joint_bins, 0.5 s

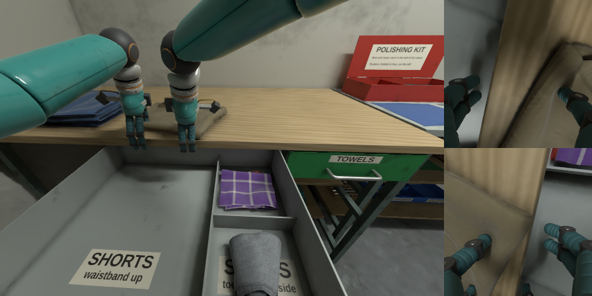R joints 95 3 -100 36 92 -51 -132, 614 102 826, 35 12 -93, -92 -13 -37, 70, tips 0 -45 146, 12 42 147, -12 43 147. L joints 60 16 -6 55 9 -91 -159, 646 249 825, 25 15 -96, 95 15 27, 103, tips 0 62 145, 12 -57 147, -12 -57 147. Torso joints 481. Base. Head 0 33. Camera 197 0 1056, 84 0 -54, 0 -100 0

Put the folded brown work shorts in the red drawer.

130 135 125 143 123 132 138 140 128 128 128 128 128 128 128 128 128 116 128 127 150 126 126 131 154 128 121 128 128 137 128 128 137 128 128 128 128 128 128 128
